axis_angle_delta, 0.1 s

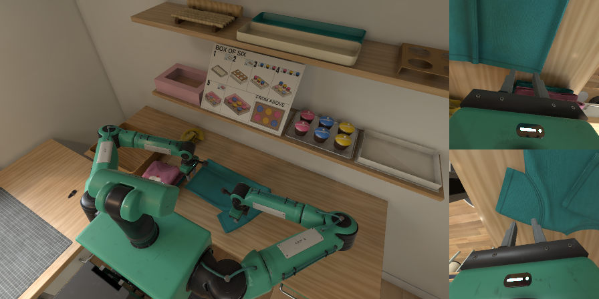R 400 -136 69, -3 0 -100, 100 0 -3, 32. L 489 198 70, -3 0 -100, -100 0 3, 37. Base. Camera -44 -307 1091, 58 32 -75, 49 -87 0

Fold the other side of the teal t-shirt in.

right position: -3.0 0.9 -0.1; rotation: 0.05 -1.00 0.00 0.7
left position: -2.2 0.2 0.0; rotation: -0.28 -0.96 0.00 1.1
base: 0.0 0.0 0.0
